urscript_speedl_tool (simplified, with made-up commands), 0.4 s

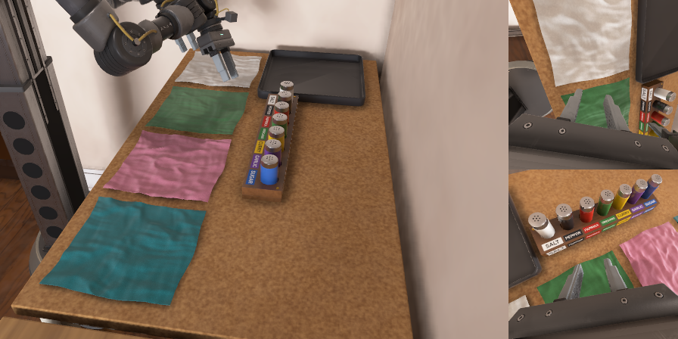R -66 547 1147, 38 82 -42, -43 -25 -87, 39. L -203 550 1353, 38 92 -7, 79 -36 -50, 40. Base. Camera 677, 0 61 80, 100 0 0

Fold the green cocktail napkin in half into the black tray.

right: speedl(in_tool([-0.025, 0.039, 0.004, 0.11, 0.10, -0.65]), a=5)
right: rq_move(164)
left: speedl(in_tool([-0.011, 0.032, 0.019, -0.04, 0.01, -0.15]), a=5)
left: rq_move(162)
set_base([0.000, 0.000, 0.000])
